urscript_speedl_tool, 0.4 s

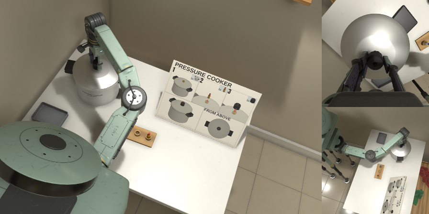R -128 1232 1036, 0 100 0, 52 0 -85, 40. Base. Camera 2185, 11 83 55, 99 -13 0

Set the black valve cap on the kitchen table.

speedl(in_tool([0.001, 0.000, -0.006, 0.00, 0.00, -2.04]), a=5)
rq_move(189)
set_base([0.000, 0.000, 0.000])
